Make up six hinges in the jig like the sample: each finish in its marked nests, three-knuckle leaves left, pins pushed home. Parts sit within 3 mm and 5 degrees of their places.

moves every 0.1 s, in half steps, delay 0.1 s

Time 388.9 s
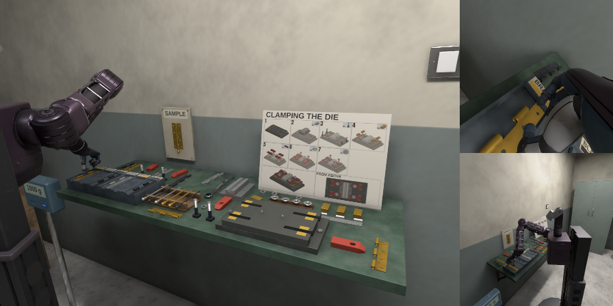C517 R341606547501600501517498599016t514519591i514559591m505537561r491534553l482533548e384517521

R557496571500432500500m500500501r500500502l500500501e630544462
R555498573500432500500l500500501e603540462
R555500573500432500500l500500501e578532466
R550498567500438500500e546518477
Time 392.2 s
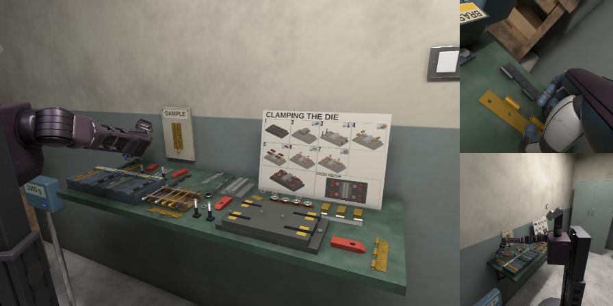C517 R370613586500600500411500546015t514520591i514559591m505537562r492534555l482533550e403571513

hold
R500506500t500497500i500503500
R500514500
R497524500
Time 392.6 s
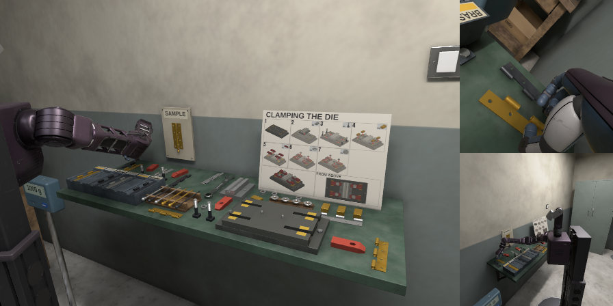C517 R370613586500600500411500546016t514519591i514560591m505537562r492534555l482533550e402572513

R497528500e494504500
R497530500e496502499
R499526499
R499520499
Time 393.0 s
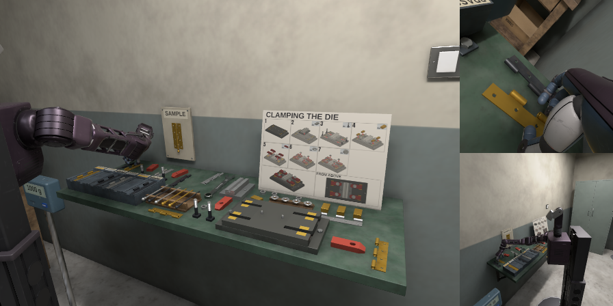C517 R370618586500600500411500546019t514517591i514562591m505537562r492534555l482533550e401573513

R499514499
R499510499
R499506499
R497504497
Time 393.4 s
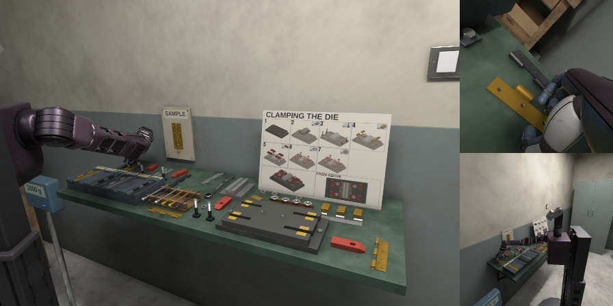C517 R370622587500600500411500545019t514517591i514562591m505537562r492534555l482533550e400574513

hold
hold
Rt501505500i500495501
hold
hold
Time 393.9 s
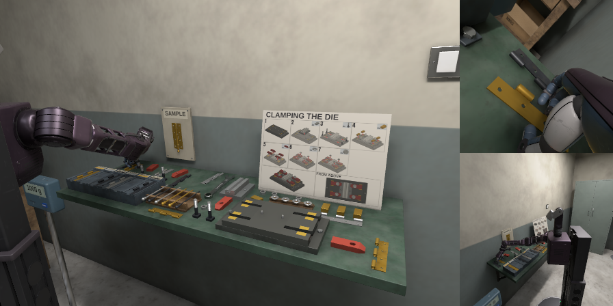C517 R370622587500600500411500546016t514519591i514560591m505537562r492534555l482533550e400574513

Rt500502500i501495500
Rt500502500i501495500
Rt500502500i501495500
Rt500503500i500495501
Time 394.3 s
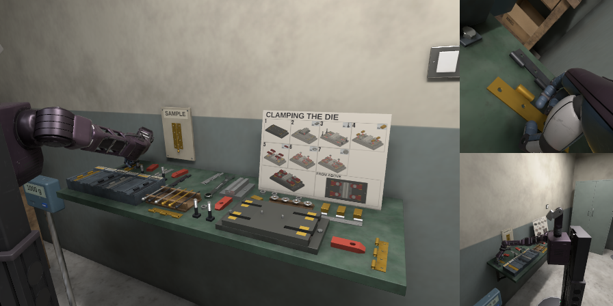C517 R370622586500600500411500546010t514523591i515554591m505537562r492534555l482533550e400574513

Rt500503500i500498501
Rt500500499i500499499
R501502499t500503498i500497498m500500499r500500499l501500499
Ri501496498m500500497r500500497l501500498
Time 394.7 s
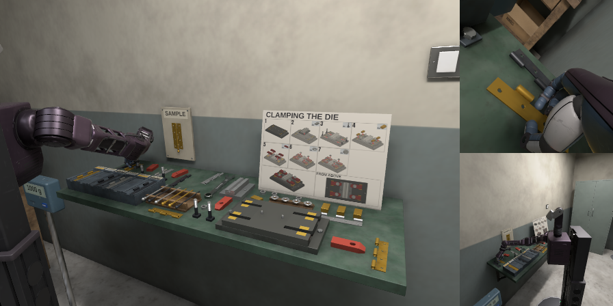C517 R370622586500600500411500546008t514523591i515552591m505537562r492534555l482533550e400574513

Rt501505498i501495498
Rt501506498i501493498m500500497l500500498
Rm500500497r500500498l500500498
Rr500500498
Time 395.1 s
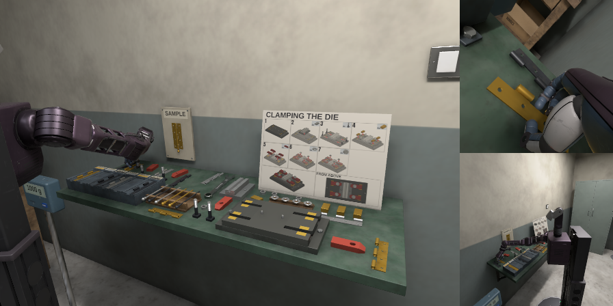C517 R370622586500600500411500545008t514524591i515553591m505537558r492533552l482533547e400574513

Rm500500497r500500498l501501498
hold
Rm500500498r500500498l500500498
hold
R499500499m500501498r500501498l500500498
R500498497
R500494497
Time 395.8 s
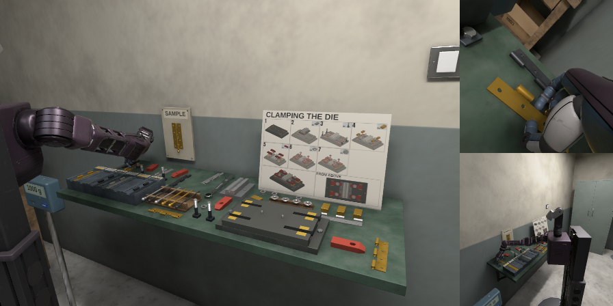C517 R370622586500600500411500545008t514524591i515552592m505537554r492534549l482534544e400574513

R499492499
R499488499
R497484497t500506497r500501499l500501500
R497478497
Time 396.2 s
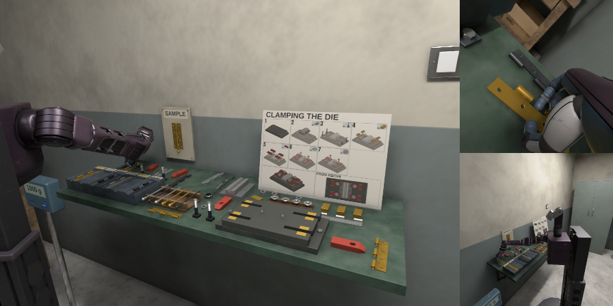C517 R370621586500600500411500546008t515524591i515552592m505538553r492534548l482534543e400574513

R497470497
R500460494
R502446489e531480493
R505432480e549466488
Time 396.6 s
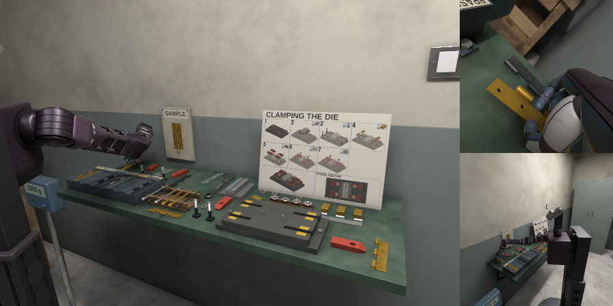C517 R370616586500600500411500546008t515524591i515552592m505538553r492535547l482535543e402573513

R511422458e574458473
R518422433e590458458
R526438407
R531458393499500501500
